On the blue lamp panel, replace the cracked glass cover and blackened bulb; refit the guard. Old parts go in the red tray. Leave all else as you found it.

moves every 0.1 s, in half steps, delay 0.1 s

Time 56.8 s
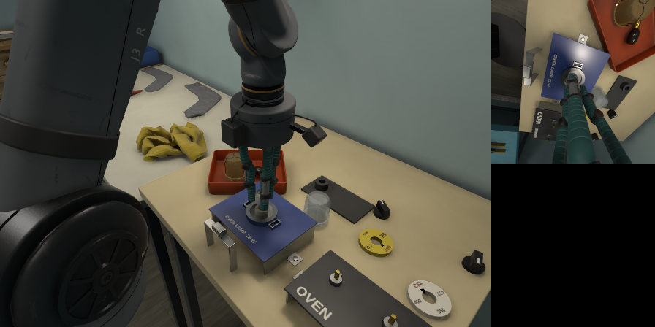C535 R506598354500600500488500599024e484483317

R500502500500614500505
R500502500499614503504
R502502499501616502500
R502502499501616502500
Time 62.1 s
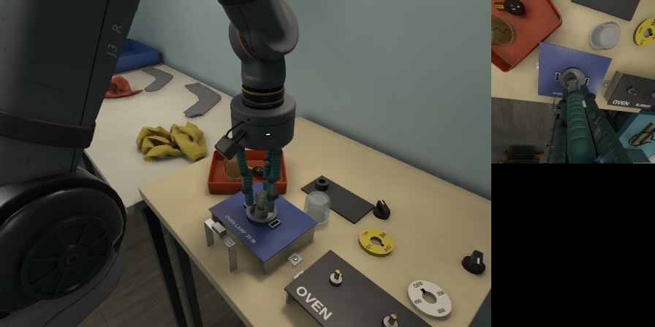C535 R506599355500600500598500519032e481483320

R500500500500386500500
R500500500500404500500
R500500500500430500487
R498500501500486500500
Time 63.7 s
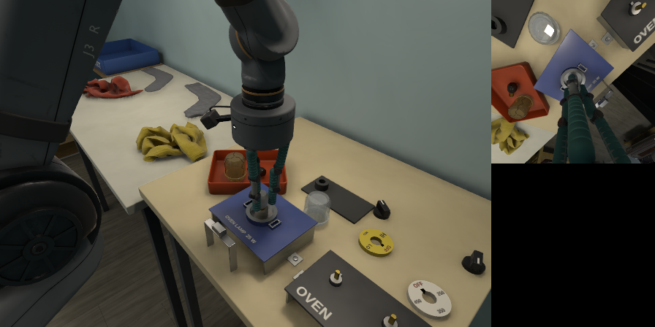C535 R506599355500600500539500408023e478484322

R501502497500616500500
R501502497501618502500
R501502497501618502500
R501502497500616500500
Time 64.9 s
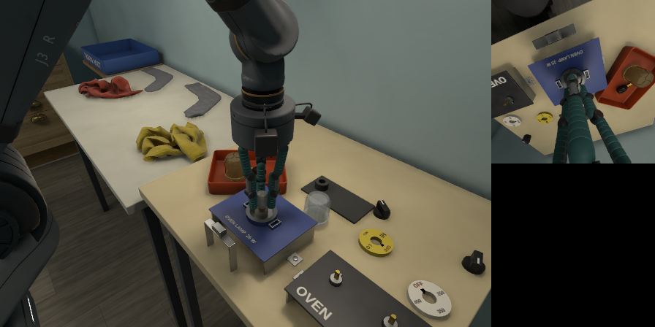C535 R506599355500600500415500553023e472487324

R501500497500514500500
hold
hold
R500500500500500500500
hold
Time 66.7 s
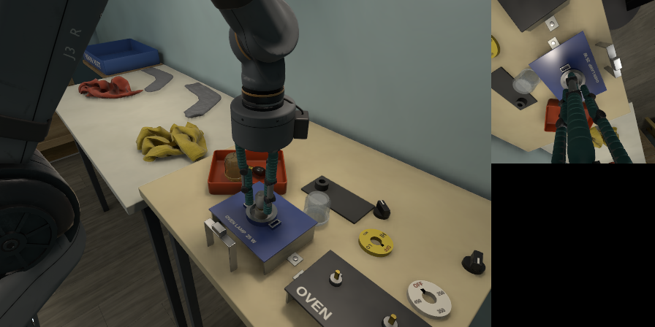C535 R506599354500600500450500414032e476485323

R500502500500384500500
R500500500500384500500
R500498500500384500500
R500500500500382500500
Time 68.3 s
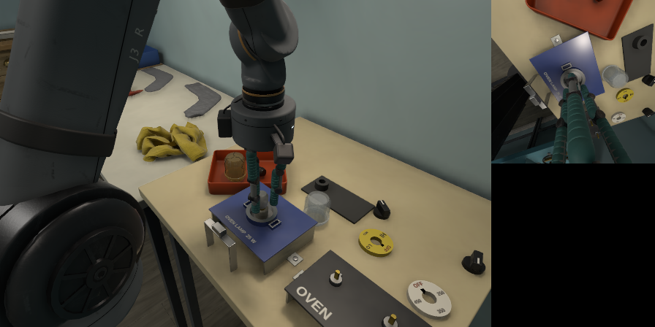C535 R506599355500600500554501584027e484484319

R502500499500608500500
R502500499501616502500e485500510
R502500499501618502495
R502500499500618500500
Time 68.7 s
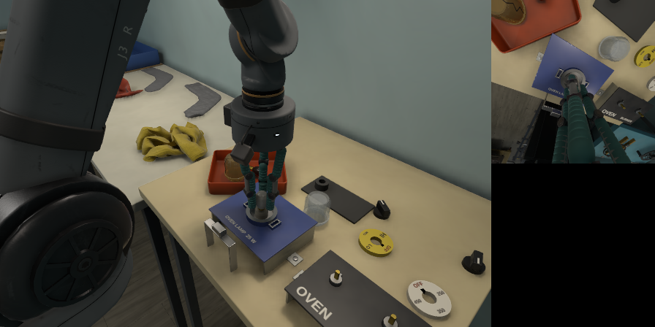C535 R506599355499600500597501526024e482484320

R501500497500618500500
R501500497500618500500
R500500500500480500500
hold
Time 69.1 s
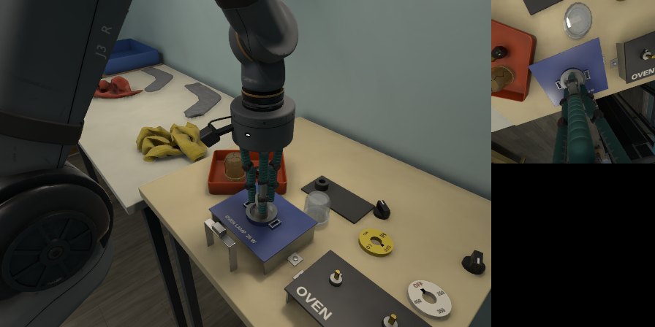C535 R506599355500600500582500443025e479484322

hold
hold
hold
R500500500500528500500
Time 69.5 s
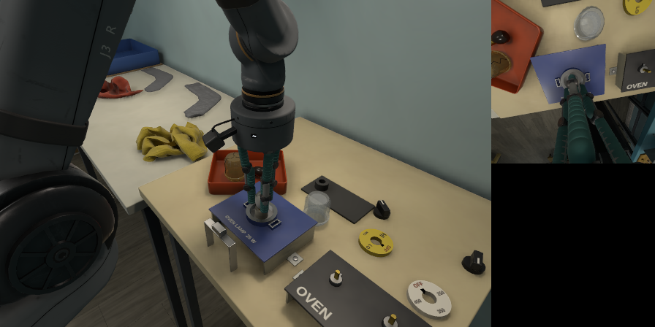C535 R506599355500600500595500470023e480484321

R500500500500552500500
R500500500500550500500
R500500500500534500500
R500500500500518500500
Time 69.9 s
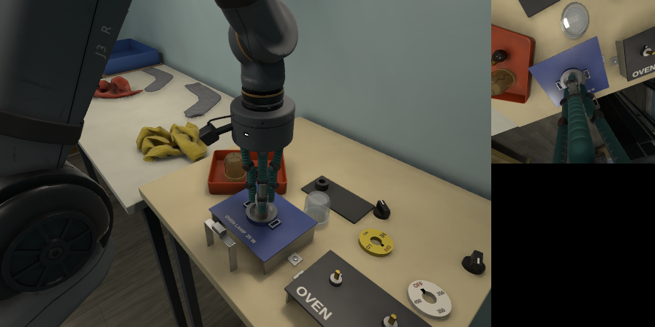C535 R506599355500600500584500445023e480484322

hold
hold
R500500500500502500513
hold
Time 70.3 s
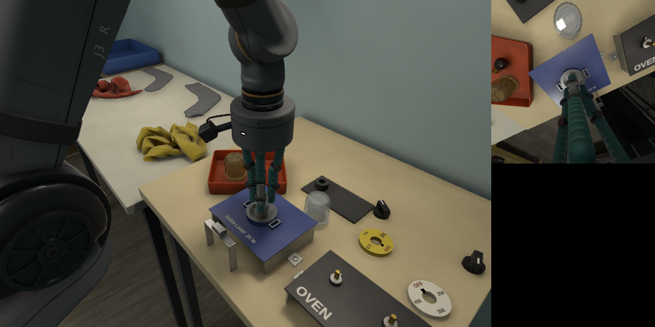C535 R506599355500600500580500439023e479484322

hold
hold
hold
hold
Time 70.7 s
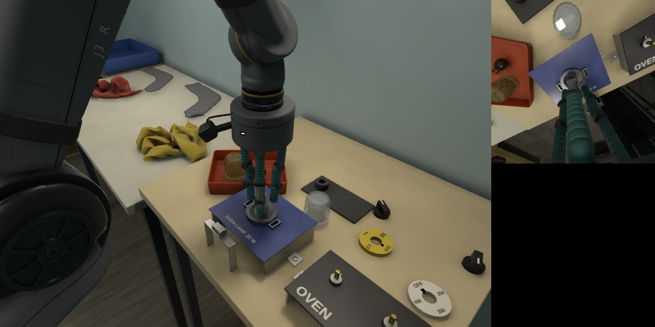C535 R506599355500600500579500439036e479484322

R500488500500496500500
R502476499500494500500
R508462502500490500500
R519456504500484500530
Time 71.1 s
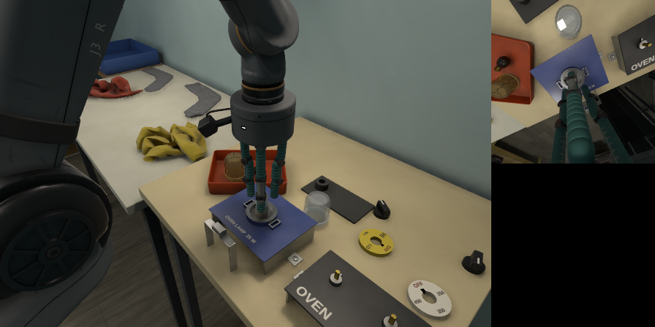C535 R506596355500600500581500441036e479483321

R545468511500482500500
R572486516500482500500
R591504523500482500500
R596516524500482500500
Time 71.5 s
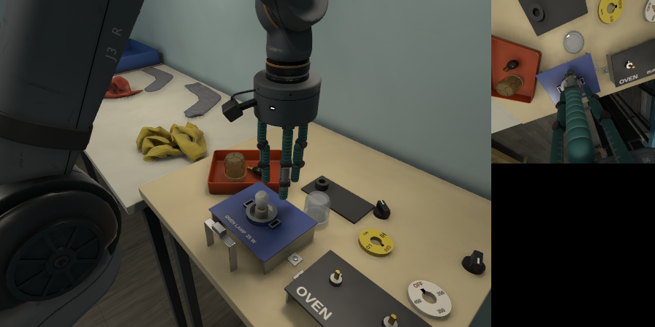C535 R517590358500600500588500453052e483484319

R585528522500482500500
R566536517502484499500
R540534510501488497500
R518524505501492497500
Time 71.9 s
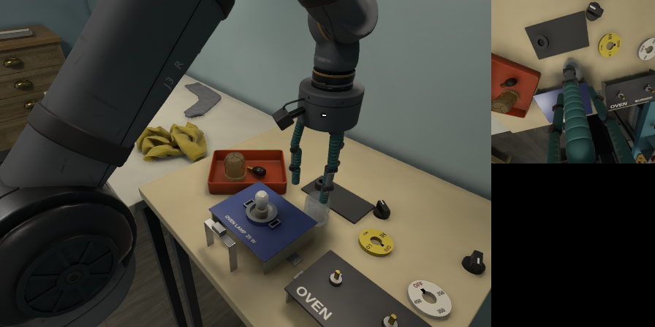C535 R534597362499600499593501464067e497494324

R504512502
R500504500502498499500
hold
hold
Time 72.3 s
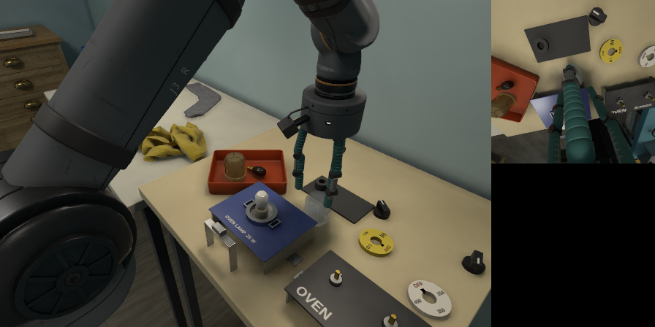C535 R535599362500600500594500467067e499496326

hold
R500506500
R502514499
R503526501
R503536501
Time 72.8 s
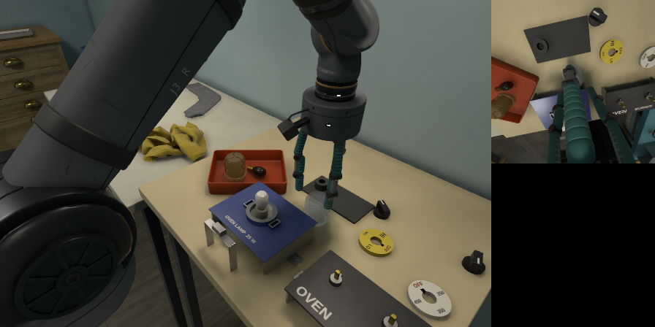C535 R535600362500600500594500467067e499497326

R500540500
R500538500
R500528500
R500518500
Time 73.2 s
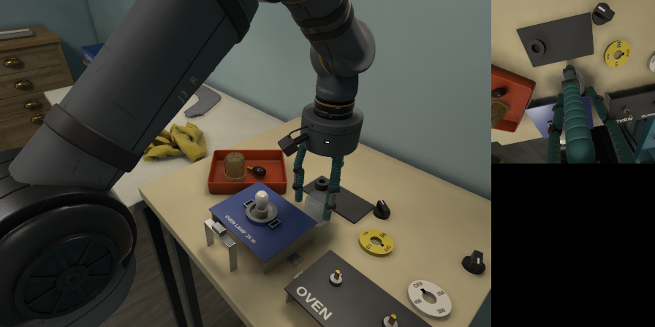C535 R535608362500600500594500467067e502501328

R500508500
hold
hold
R500500500500500500480
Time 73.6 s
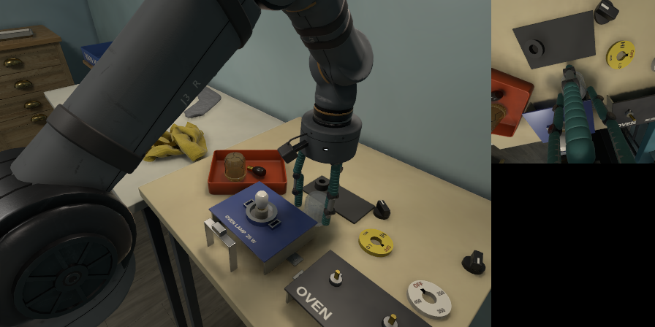C535 R536611362500600500594500467067e502502329

hold
hold
hold
hold
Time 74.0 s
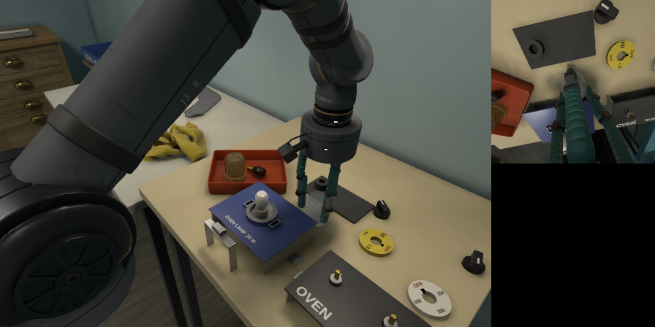C535 R535611362500600500594500467051e502502329

hold
hold
hold
R500488500500488500500
R498470501500474500500
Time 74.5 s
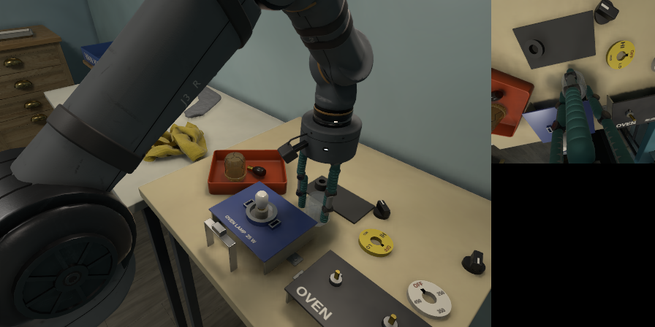C535 R535611362500600500595500468050e502502328

R494440499500456500500
R491416496500438500500
R482400495500426500500
R476396492499422498500
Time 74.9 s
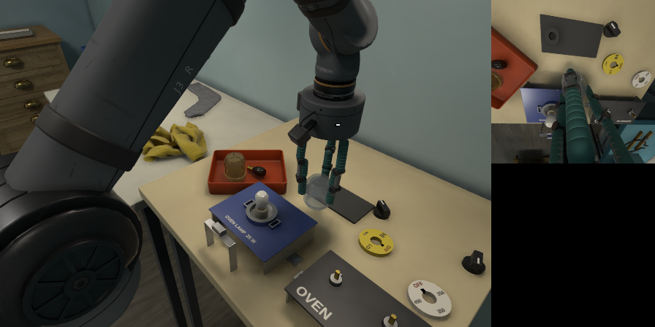C535 R534596362500600500600500506050e499496325

R456416487497422499500
R434442485498420501500
R412474480498422501500
R400496476497422499500
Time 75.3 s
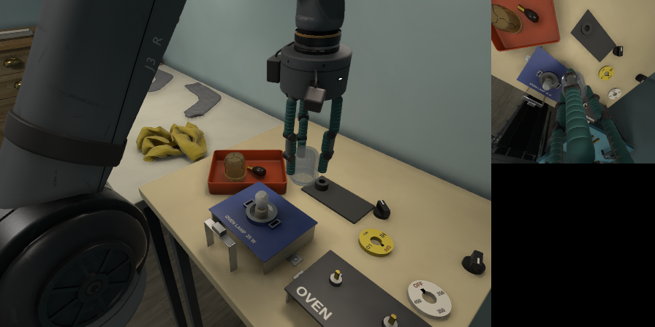C535 R523580359501600501580499560050e490485316

R411514479497420499500
R435524484498420501500
R467536490497422502500
R489544498498424501500
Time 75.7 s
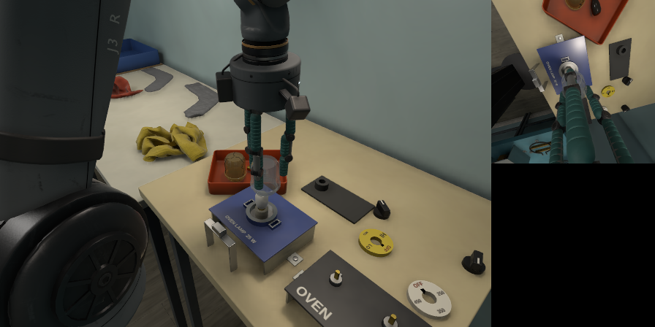C535 R506584355501600501531499595050e481479310

R498548501498426501500
R500544500500430500500
R500532500502448499500
R500518500502466499500
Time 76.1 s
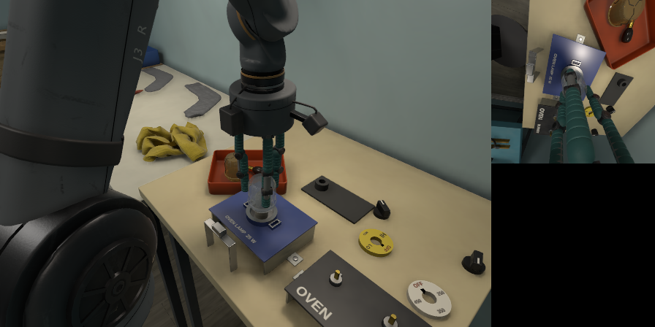C535 R506594355500600500478500598050e484482314

R500508500500484500500
hold
R500500500500500500500
hold
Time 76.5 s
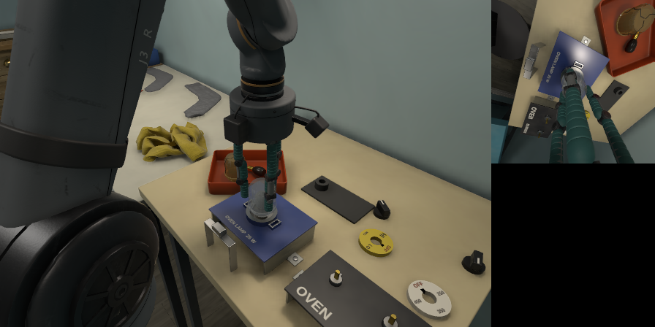C535 R506595355500600500468500595050e485483315

hold
R500500500
R499504498
R499508498
R500508500
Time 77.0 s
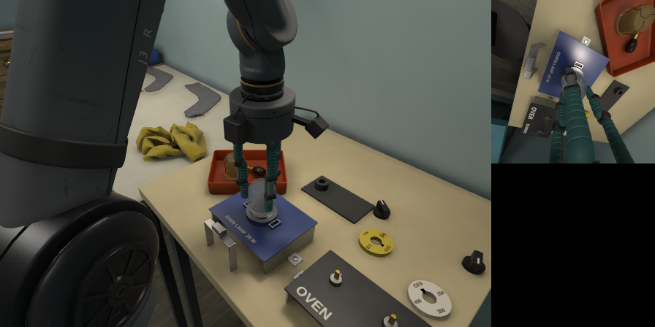C535 R506596355500600500468500595050e485483315

R500508500
R500508500
R500510500
R499510498
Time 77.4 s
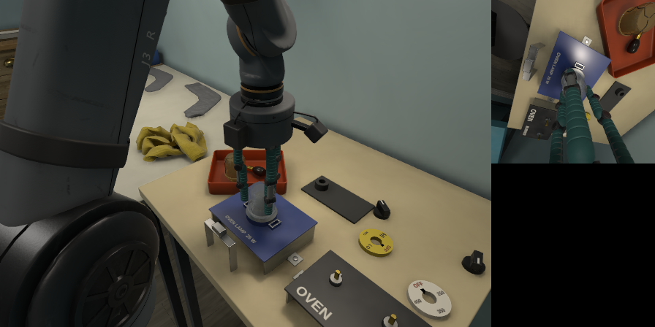C535 R506598355500600500468500595050e486484316

R500500500
hold
hold
hold
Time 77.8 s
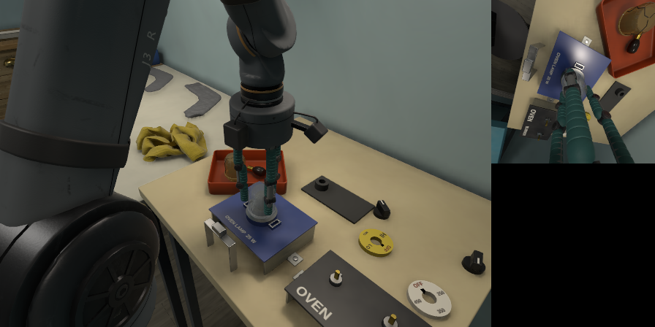C535 R506598355500600500468500595050e485484316

hold
hold
R499500498498528501500
R499500498499558503500
R499500498499584503500
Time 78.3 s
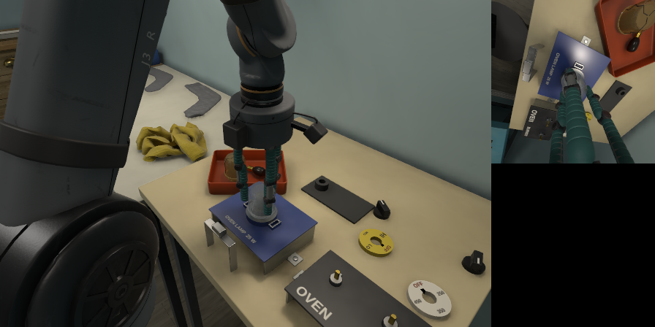C535 R506598355500600500476500597050e485484316

R499500498499602503500
R499500498499612503500
R499500498501612502500
R499502498502612503500
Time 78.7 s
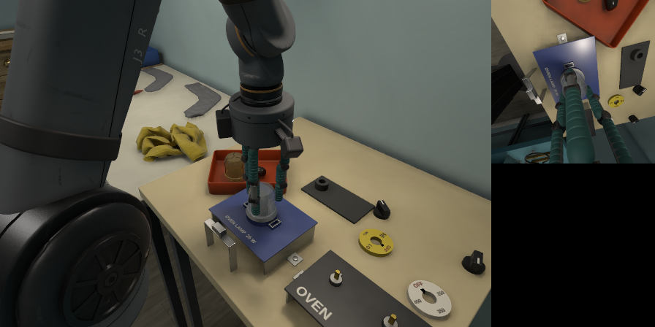C535 R506598355501600500546500589050e484483317

R499502498502612503500
R499502498502612503500
R499502498501612502500
R499502498501612502500
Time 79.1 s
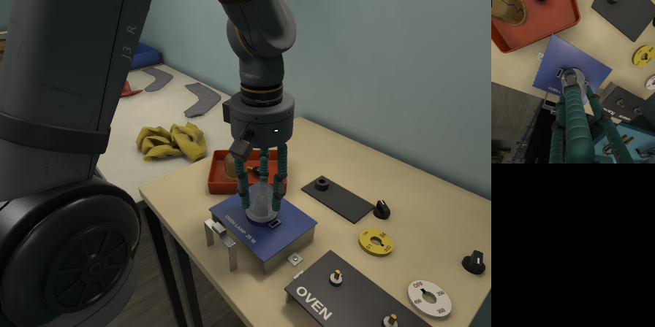C535 R506598355501600499597500526050e483483319

R499502498503612501500
R499502498503612501500
R499502498503612501500
R499502498503612501500
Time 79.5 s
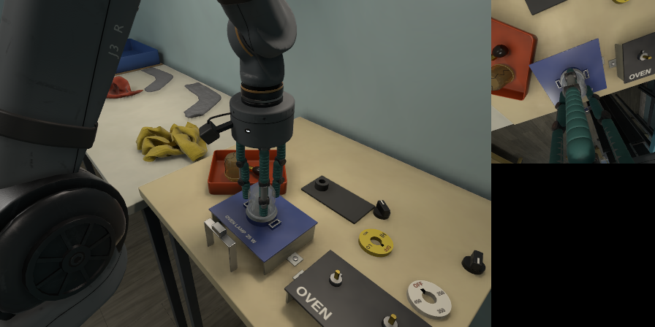C535 R506598355500600499583499445050e481483320

R499502498503612501500
R499502498503612501500
R499502498503612501500
R499502498503612501500
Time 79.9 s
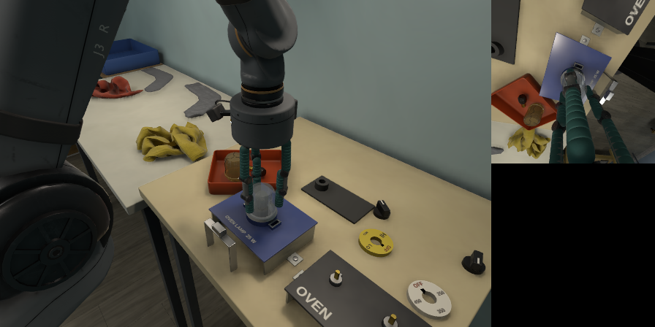C535 R506598355500600499514499401050e479484321

R499502498501612502500
R499502498501612502500
R500502500503614501500
R500502500501612502500
